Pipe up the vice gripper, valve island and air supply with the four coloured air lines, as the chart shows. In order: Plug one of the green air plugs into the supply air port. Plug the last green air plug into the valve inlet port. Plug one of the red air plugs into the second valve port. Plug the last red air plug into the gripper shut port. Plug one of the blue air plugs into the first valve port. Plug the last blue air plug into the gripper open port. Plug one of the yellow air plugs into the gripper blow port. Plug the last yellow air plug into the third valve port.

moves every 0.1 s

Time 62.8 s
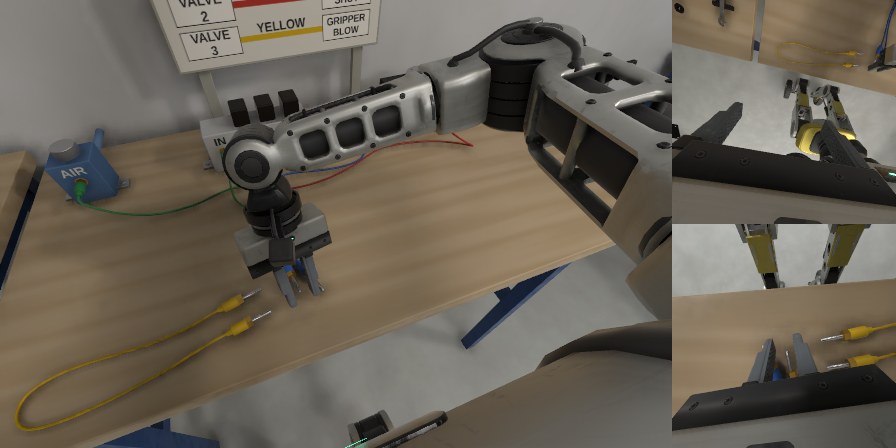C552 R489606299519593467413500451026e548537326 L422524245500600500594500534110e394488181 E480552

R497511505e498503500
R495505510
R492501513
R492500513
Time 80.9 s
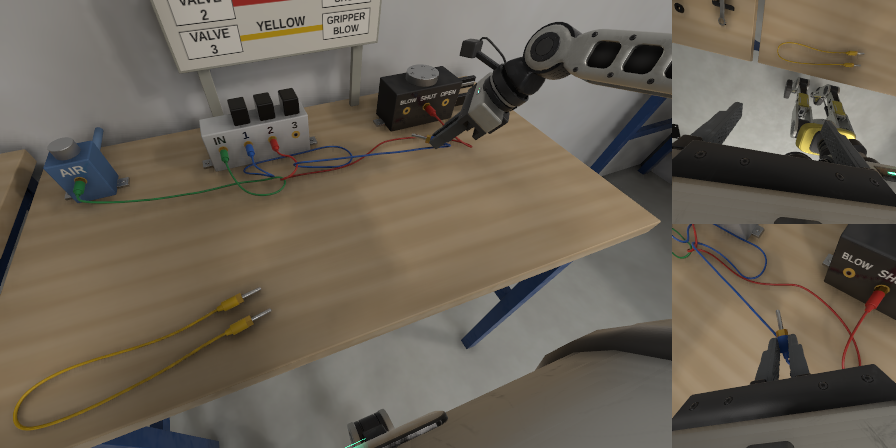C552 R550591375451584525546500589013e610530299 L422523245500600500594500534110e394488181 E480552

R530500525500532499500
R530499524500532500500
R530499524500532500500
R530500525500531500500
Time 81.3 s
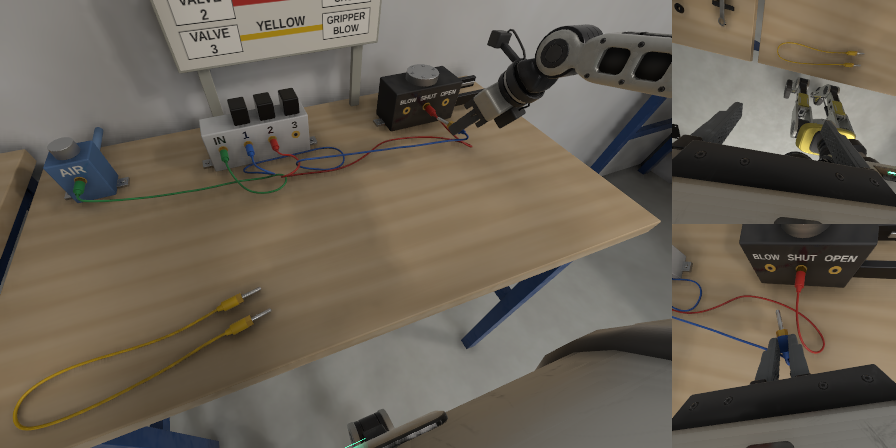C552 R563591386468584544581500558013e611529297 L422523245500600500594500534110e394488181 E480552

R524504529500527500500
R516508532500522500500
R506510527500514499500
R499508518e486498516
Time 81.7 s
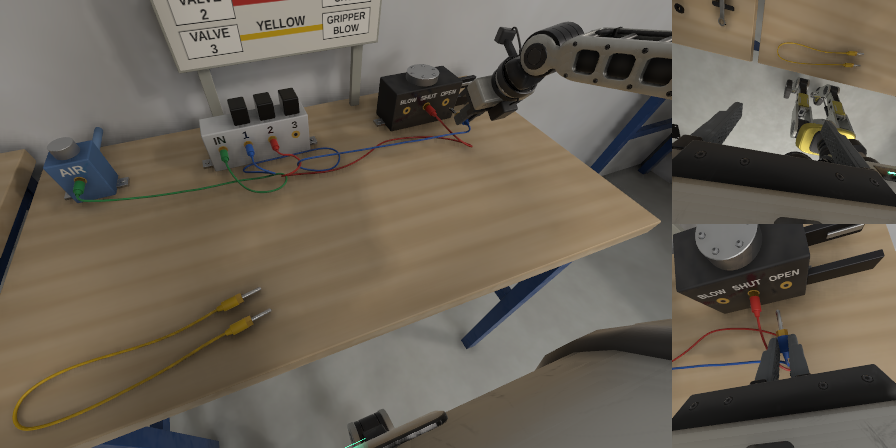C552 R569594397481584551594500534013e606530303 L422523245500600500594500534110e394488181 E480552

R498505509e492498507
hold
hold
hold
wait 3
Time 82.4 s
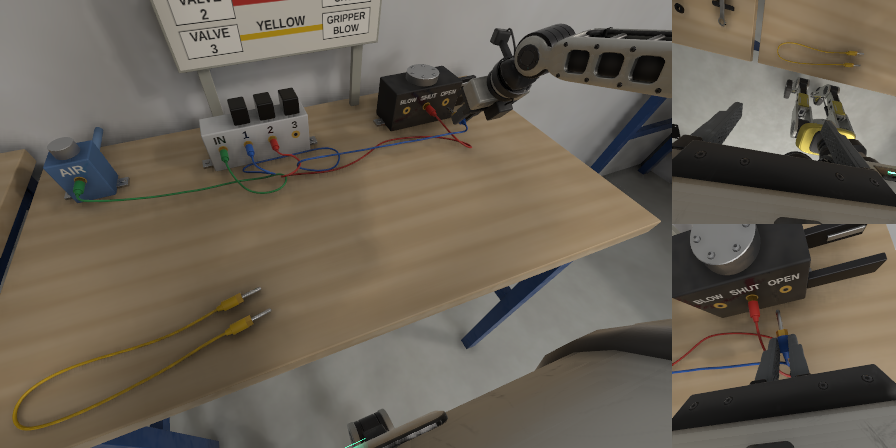C552 R568595399482584551594500534013e604529306 L422523245500600500594500534110e394488181 E480552

R503501504
R505502509
R506503514
R504503516
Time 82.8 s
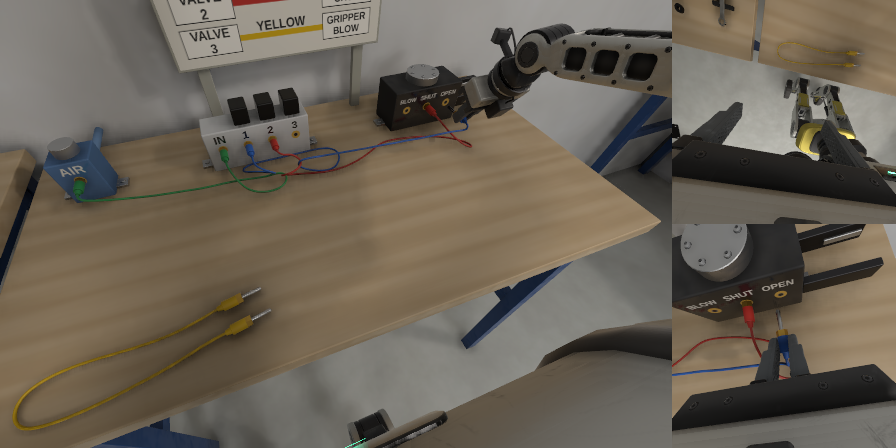C552 R570595402481584551594500535013e602530308 L422523245500600500594500534110e394488181 E480552

R501502514
R499500511
R498499509
R498500507
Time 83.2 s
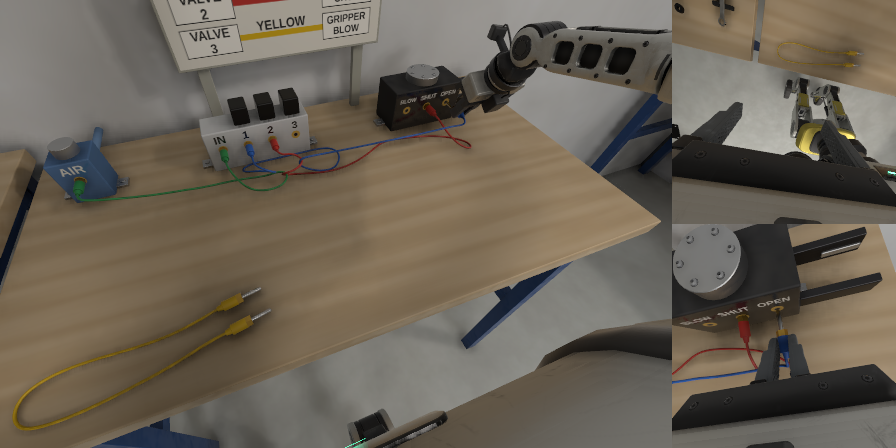C552 R570596407481584551594500535013e597532311 L422523245500600500594500534110e394488181 E480552

R499501504
hold
hold
hold
R499500506
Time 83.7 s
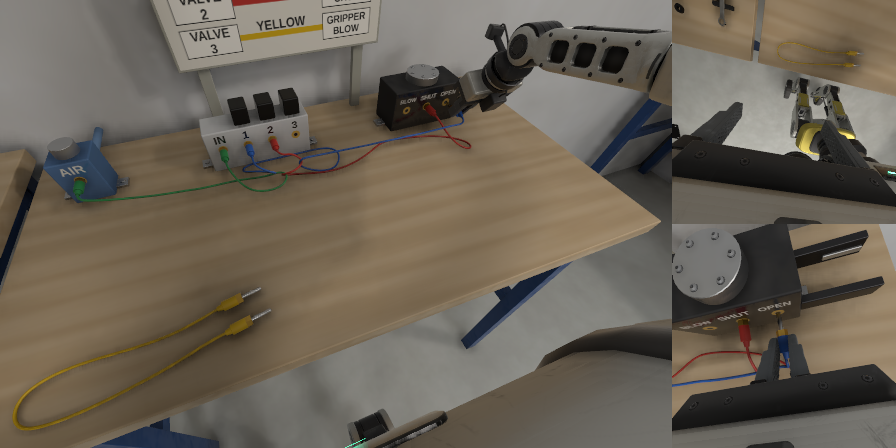C552 R569596408481584551594500535013e596532312 L422523245500600500594500534110e394488181 E480552

R497500511501500500500
R496500513
R495500514
R495500514501501501500
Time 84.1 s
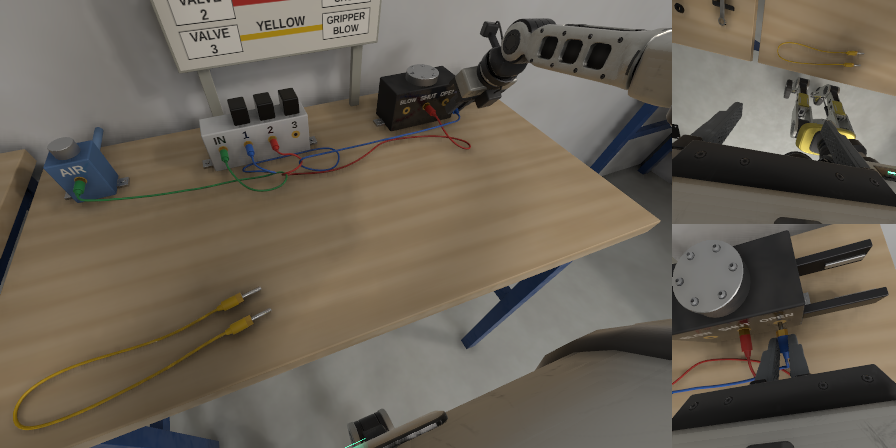C551 R568596412481584550594500535013e591533316 L422523245500600500594500534110e394488181 E480552

R495500514
R496500513
hold
R500499501
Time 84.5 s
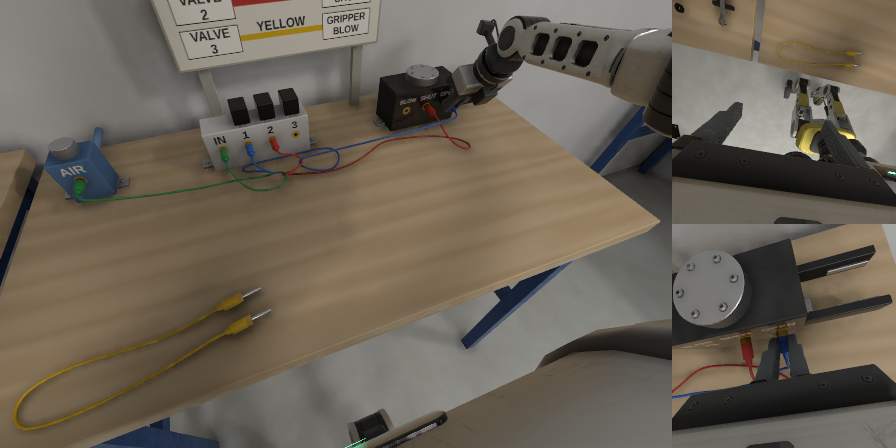C551 R567596414481584550594501535013e588534317 L422523245500600500594500534110e394488181 E480552

R502499497
R502499496500500500500
R502499496
hold
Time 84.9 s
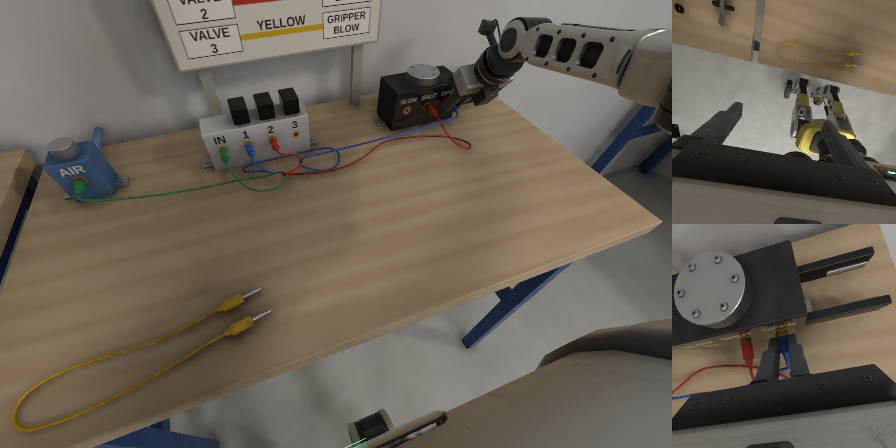C552 R567596414481584552594500534013e590534316 L422523245500600500594500534110e394488181 E480552

hold
R501500500500500499500
R499500504501500500500
R498500507
R498500509
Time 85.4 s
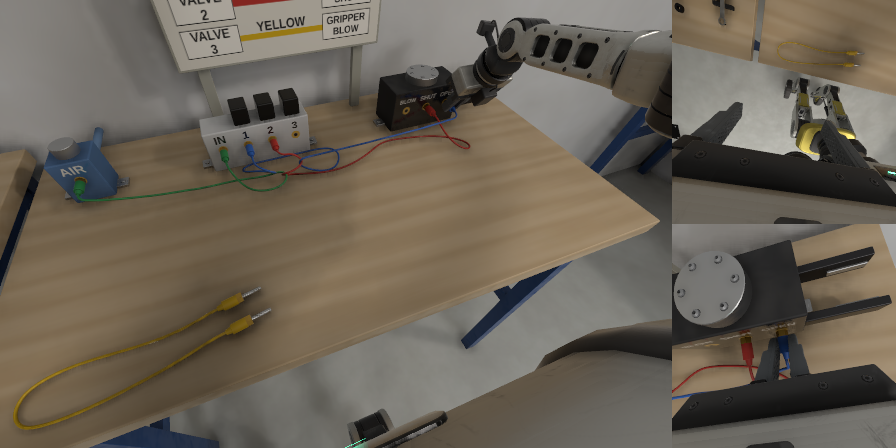C551 R567596415481584551594500535013e589535317 L422523245500600500594500534110e394488181 E480552

R498500508502501500500
hold
R499500503502500500500
R501499498501500500500
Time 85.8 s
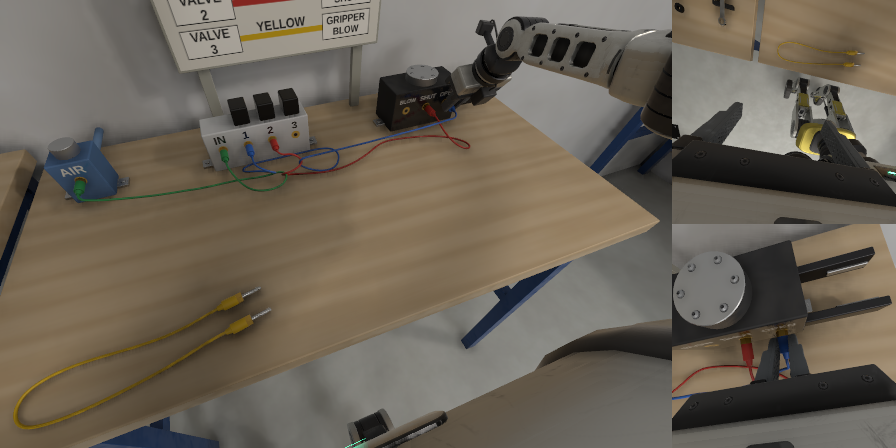C551 R567596415481584551594500535013e588535317 L422523245500600500594500534110e394488181 E480552

R501499497
R502499497500500500500
hold
hold
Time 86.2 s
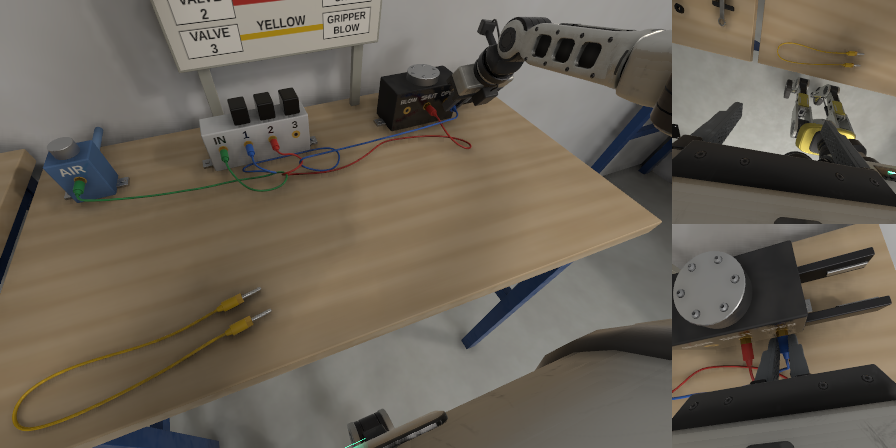C552 R567596414481584551594500534013e590534316 L422523245500600500594500534110e394488181 E480552

R501499498500500500513
hold
hold
hold
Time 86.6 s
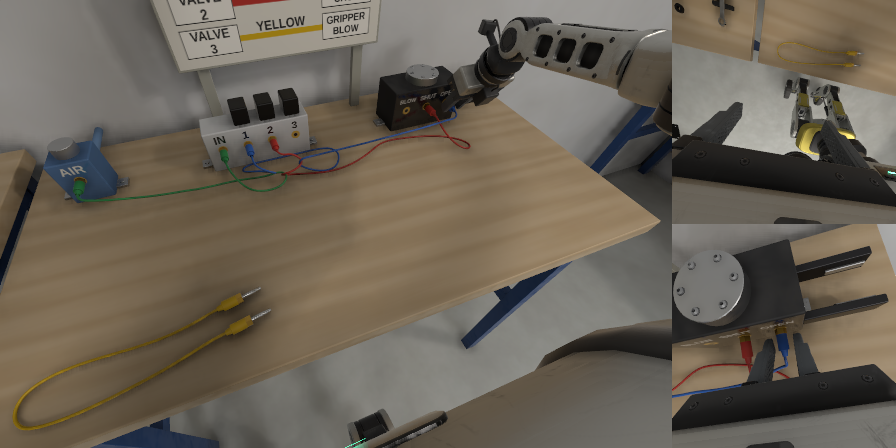C551 R568596414481584552594500534026e590534316 L422523245500600500594500534110e394488181 E480552

R500500499
R501494497e504494499
R503487492e511489495
R504480481500501500500e524484484
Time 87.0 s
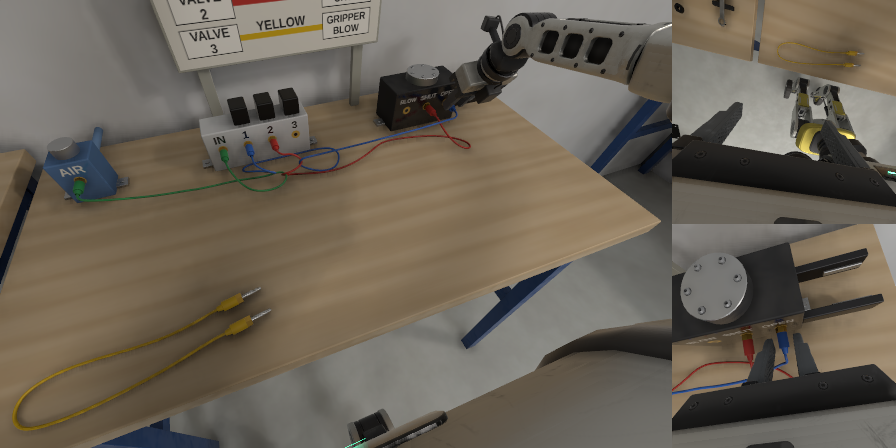C552 R568593412481584552594500534026e593532315 L422523245500600500594500534110e394488181 E480552

R502478468499502500500
R487484460498506500500
R470493456497511499500
R459499456497513499500
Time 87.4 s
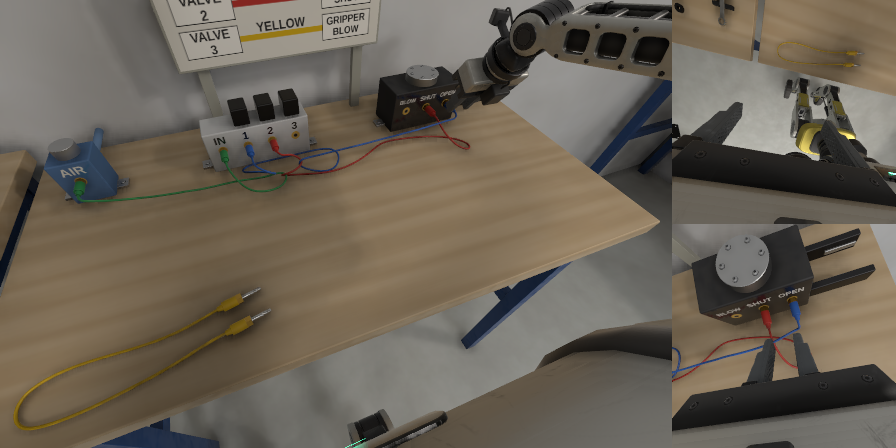C551 R563587397486585551597500526026e604526306 L422524245500600500594500534110e394488181 E480552

R457501457496514500500
R456501458496514500500
R456500458497514500500e486493512
R456501458497514500500
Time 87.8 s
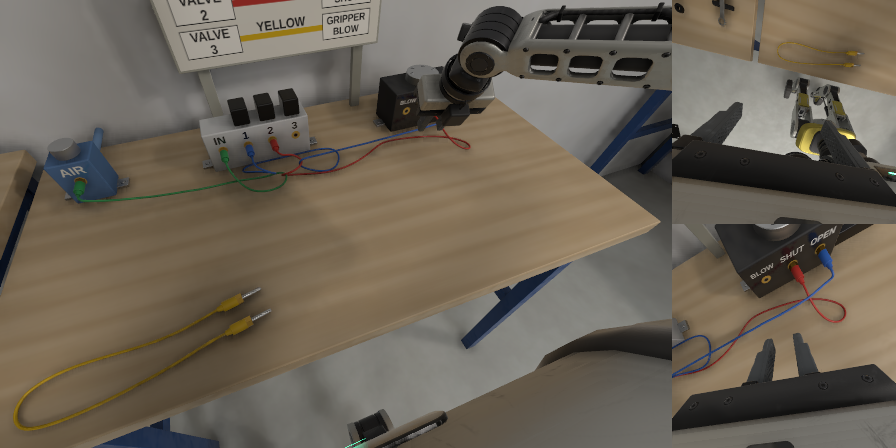C552 R545587378497587549600500506026e602524308 L422523245500600500594500534110e394488181 E480552

R456501458496513500500
R456502458496513500500
R456502457496514500500
R456501457496514501500e461495522
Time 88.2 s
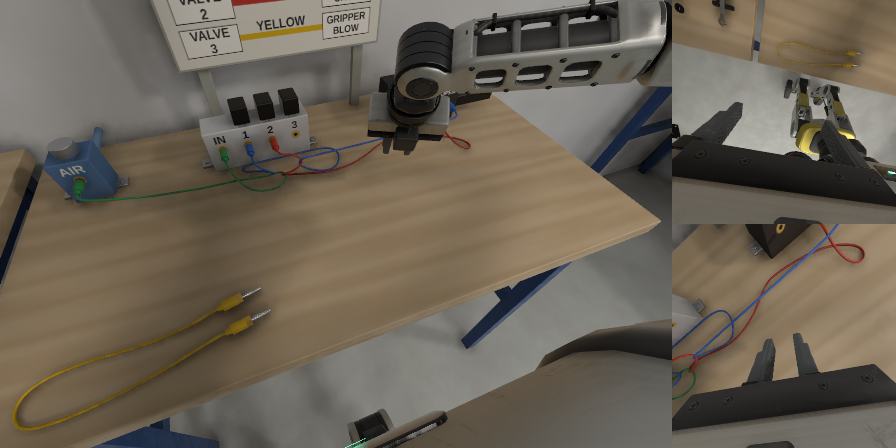C552 R526587360507589544599500486026e590523316 L422523245500600500594500534110e394488181 E480552

R457500457497514501500
R457500458497514501500
R456502457496514501500
R456502457496514501500e446501513
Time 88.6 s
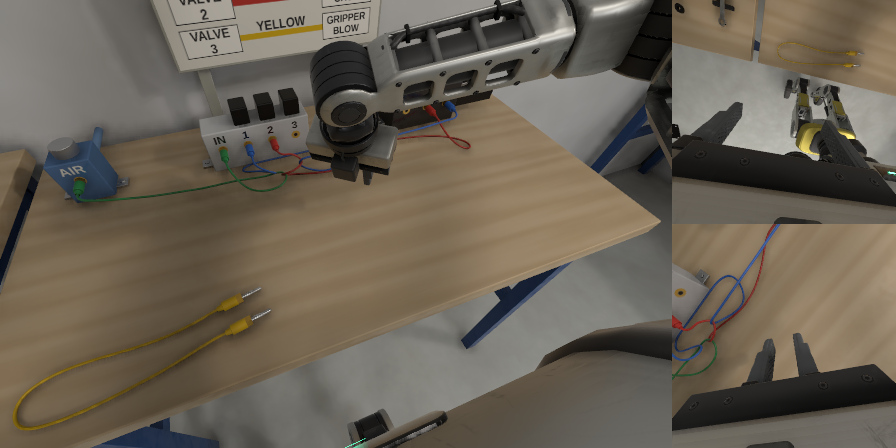C552 R507587342514591538594500466026e570523324 L422523245500600500594500534110e394488181 E480552

R456501457497514502500e446502509
R456500457497513502500e444504504
R456501457497513502500e445507500
R456501458497514502500e444506495
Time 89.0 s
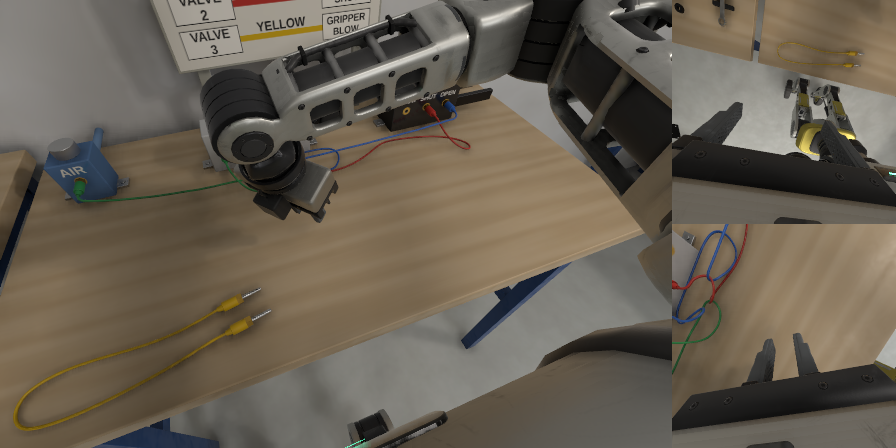C552 R488588324519593531586500448026e546524327 L422523245500600500594500534110e394488181 E480552

R456500457497514502500
R456501457498513502500
R456502458498513502500
R461505462498513502500
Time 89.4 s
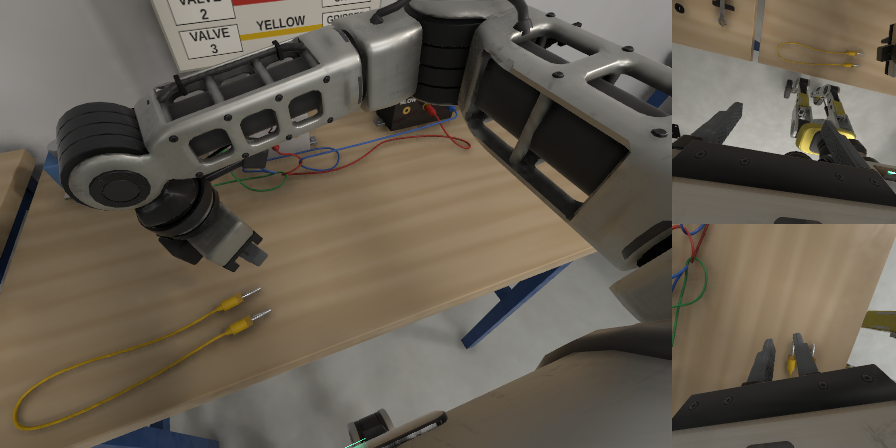C552 R470588306522595524573500432026e523528321 L422523245500600500594500534110e394488181 E480552

R468509469498511503500
R483513483498507502500
R497514497
R503509502
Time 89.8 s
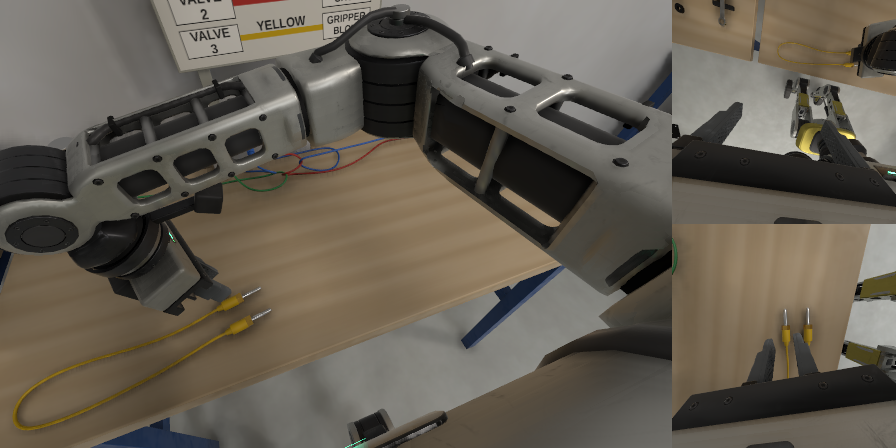C552 R461593297523596519565499424026e514532317 L422523245500600500594500534110e395488181 E480552

hold
R500500500
hold
hold
R500507500
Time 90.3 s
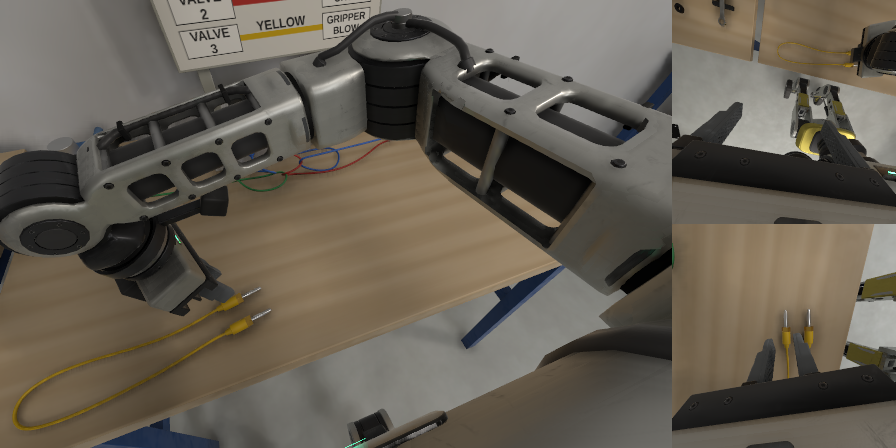C552 R462594298522596519565500424026e515533317 L422523245500600500594500534110e394488181 E480552

R500515500
R501524500e498509498
R501529500
R500525500
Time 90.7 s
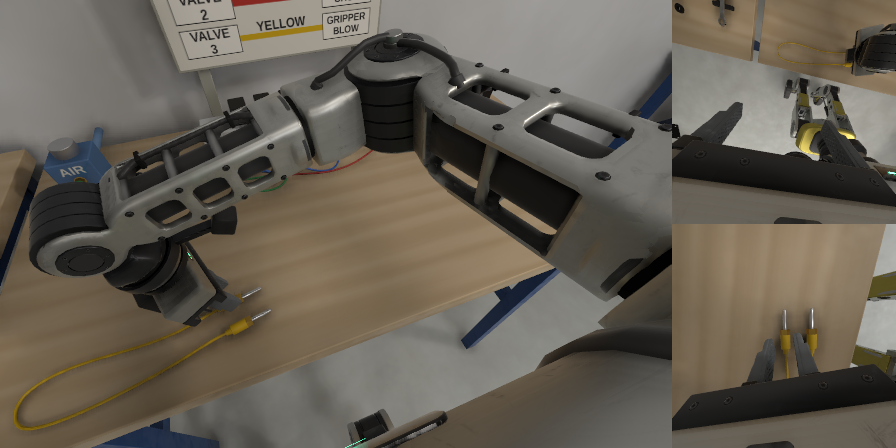C552 R462603298523596519565499424026e514537316 L422523245500600500594500534110e394488181 E480552

R500517500
R500508500
R500503500
hold
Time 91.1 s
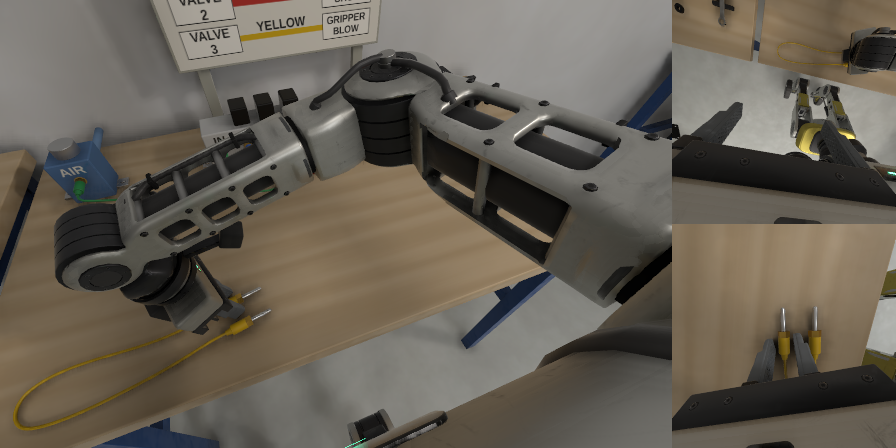C552 R462607298522596519565500424026e514539316 L422523245500600500594500534110e394488181 E480552

R500501500500500500474
hold
hold
R500501500500500500500
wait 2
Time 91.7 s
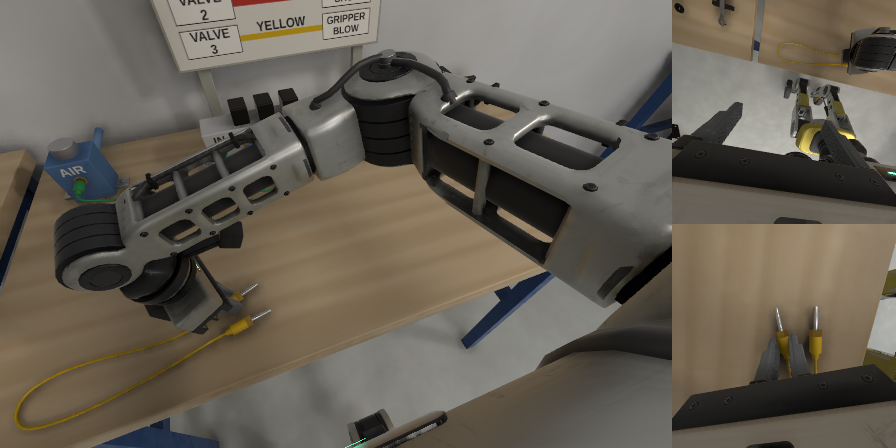C552 R462607298522596519565500424014e514539316 L422523245500600500594500534110e394488181 E480552

R501493500
R501484501
R506470507500498500500
R513463514500495500500
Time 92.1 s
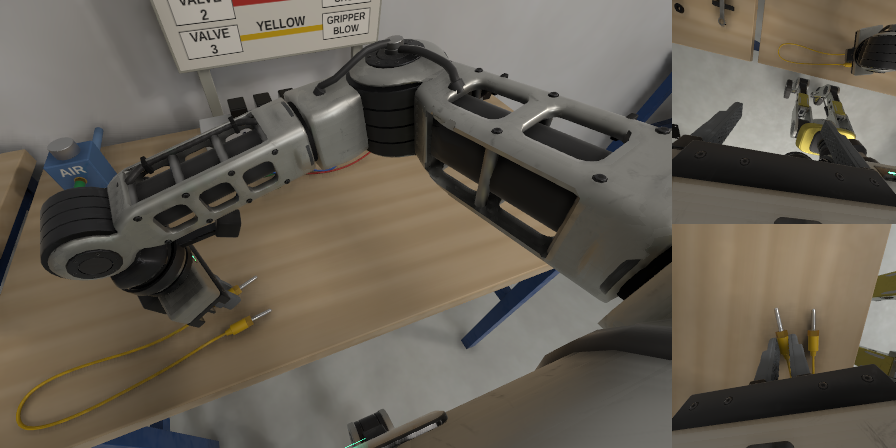C552 R463601299522596519566500425014e516536317 L422523245500600500594500534110e394488181 E480552

R526471529500489500500
R537485541500484499500e547483520
R543494547500482499500e556485518
R543496548500482500500e558488513
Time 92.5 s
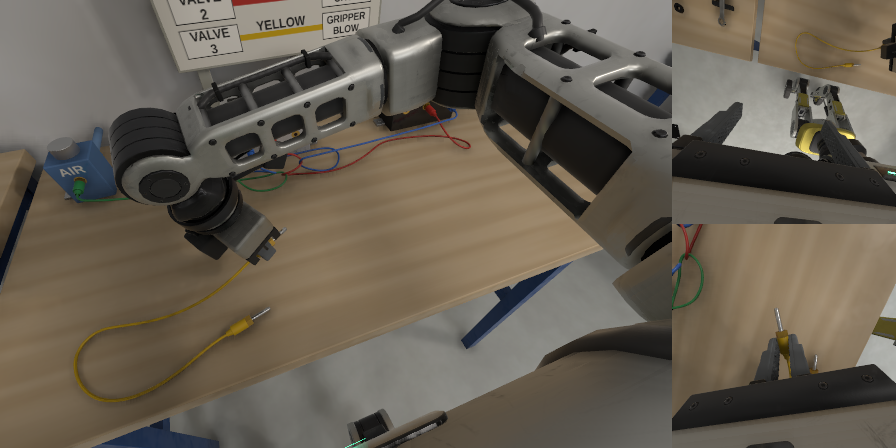C552 R477592314518596523580500440014e534528325 L422523245500600500594500534110e394488181 E480552

R543496548500482500500e559492508
R543496548500482500500e561493503
R543496547500482500500e558493497
R543497547500482499500e556493493
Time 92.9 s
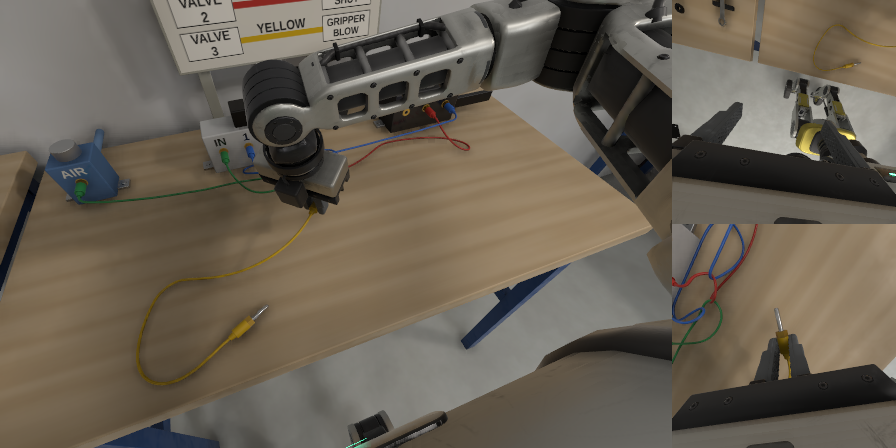C551 R495591335510596527593500463014e560525326 L422523245500600500594500534110e394488181 E480551

R543496547500482499500
R543495548501482500500
R543497547501482500500
R543496547500481500500
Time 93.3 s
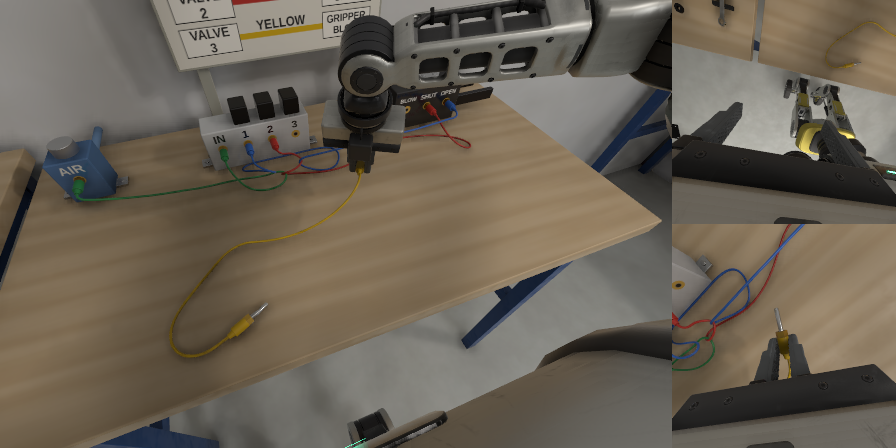C552 R514589355503596529599500489014e581524321 L422523245500600500594500534110e394487181 E480552

R542496547500481499500e529499486
R543497547500481499500e522497488
R543496547501482500500
R542498546501482500500
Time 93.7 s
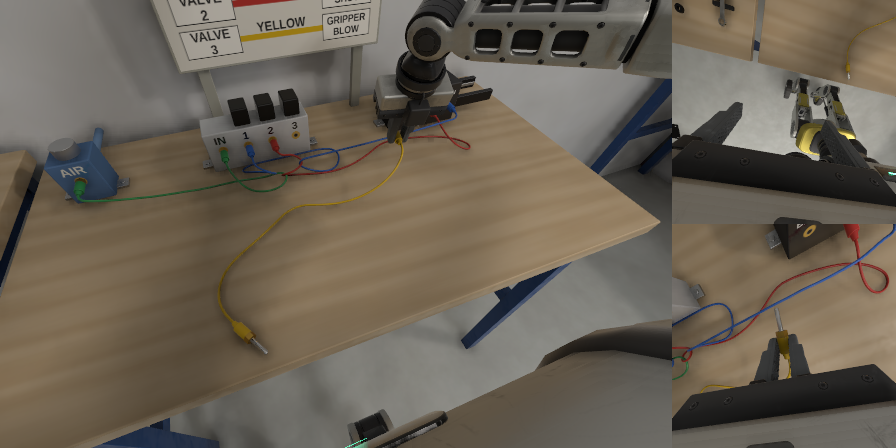C552 R532588375495596528599500516014e591525315 L422524245500600500594500534110e394488181 E480552

R535506541501484500500
R526516534500487499500
R514520522500493499500
R504518510
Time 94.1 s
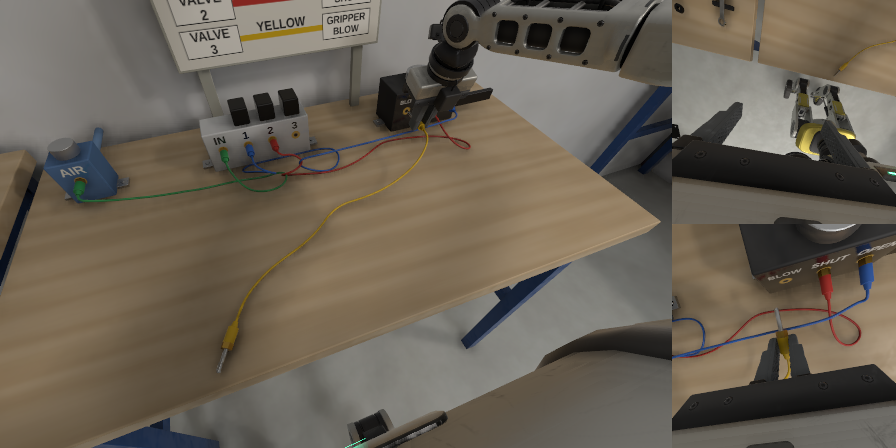C552 R544593389490596527594500533014e590528316 L422523245500600500594500534110e394488181 E480552

R499510503501499500500
hold
hold
hold
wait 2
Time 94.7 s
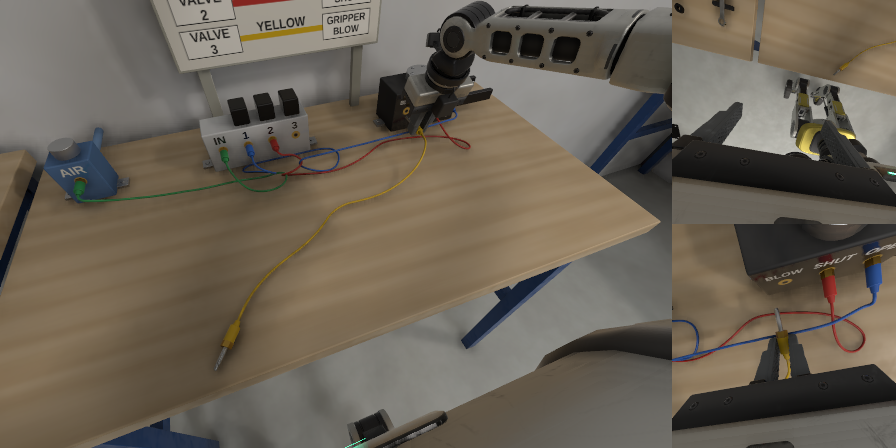C552 R544596390490596528594500534014e590530317 L422523245500600500594500534110e394488181 E480552

R502502504
R505503509
R506504515
R505504518
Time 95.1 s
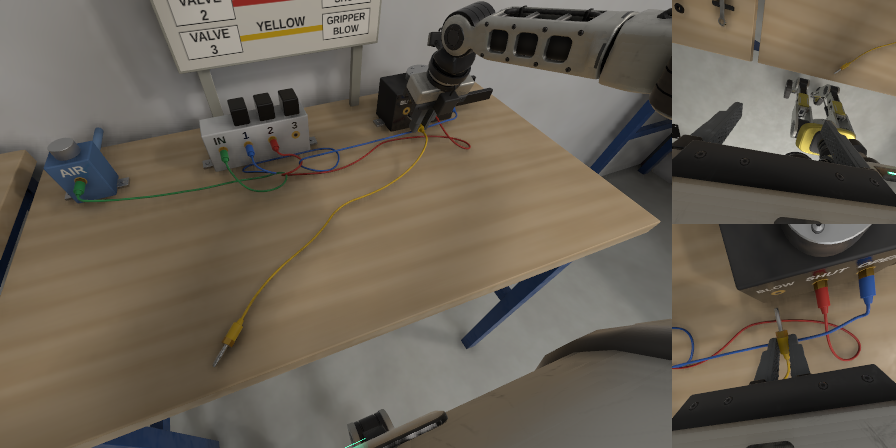C552 R545597394490596527594500534014e588531318 L422523245500600500594500534110e394488181 E480552

R502503516
R499501512
R497500509
R497500508
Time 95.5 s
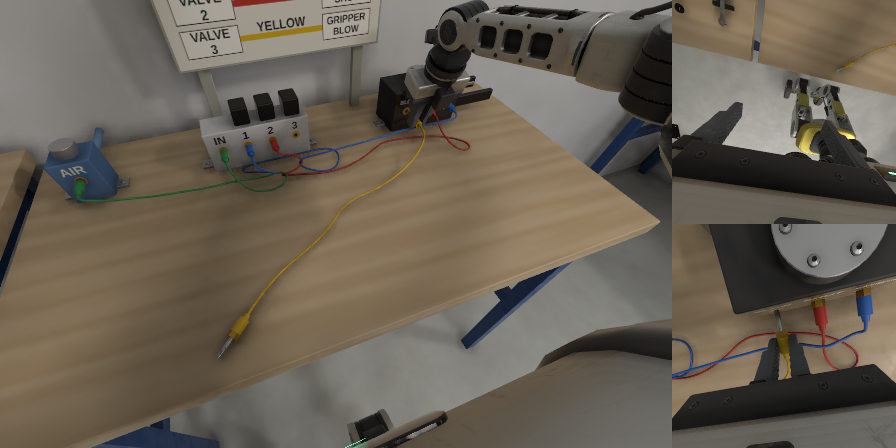C551 R545597399490596527594500534014e582532320 L422523245500600500594500534110e394488181 E480552

hold
hold
hold
hold
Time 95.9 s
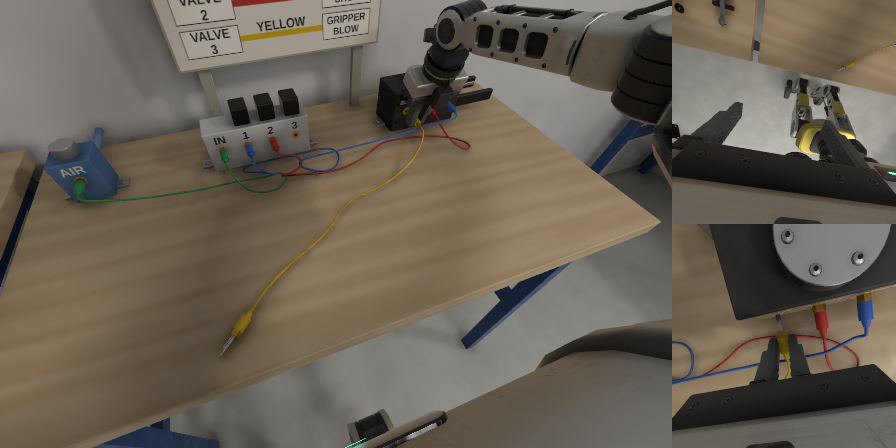C552 R545597400490596528594500534014e581532321 L422523245500600500594500534110e394488181 E480552

R499501505
R497501511
R495500514
R494500517502501500500
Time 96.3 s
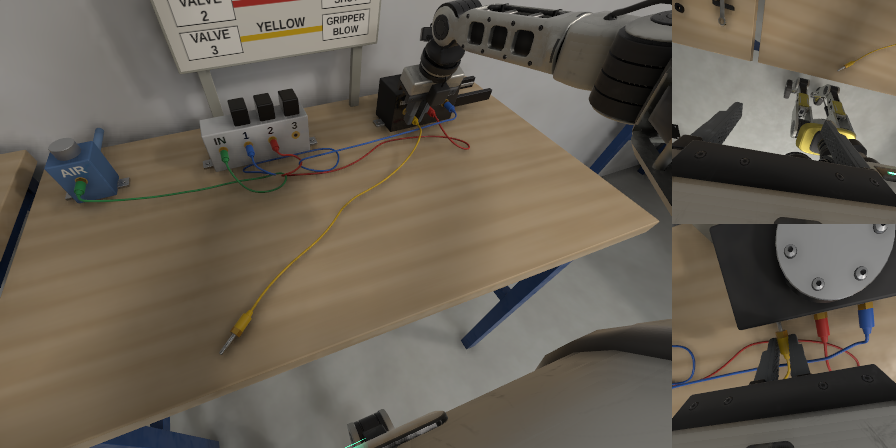C551 R544597403490596526594500535014e577533323 L422523245500600500594500534110e394488181 E480552

R494500518
R494501519
R494501516
R496500510
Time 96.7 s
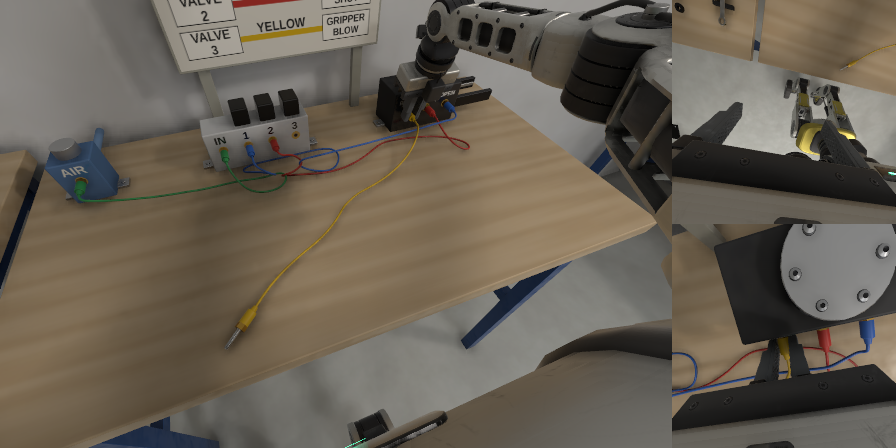C551 R543597406491596525594500534014e570534325 L422523245500600500594500534110e394488182 E480552

R499500505
R501500501503500501500
R501500500502500501500
hold
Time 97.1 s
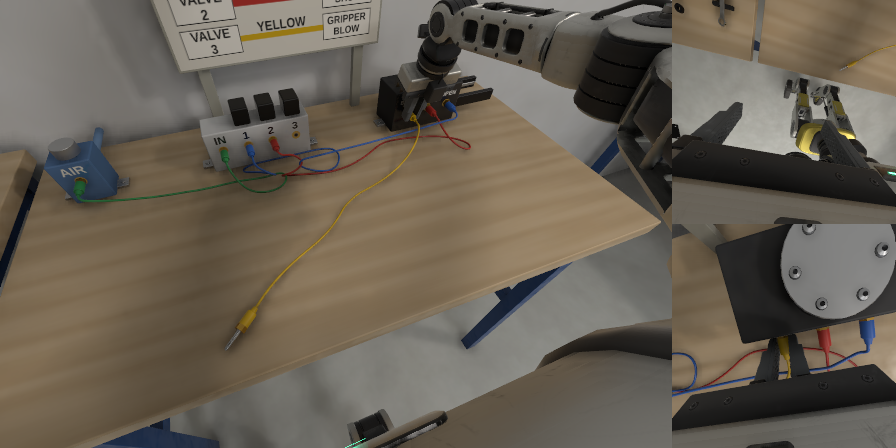C552 R543597405490596527594500534014e573534324 L422523245500600500594500534110e394488181 E480552

R500500500
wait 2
R500500500500500500512
Re499496501
hold
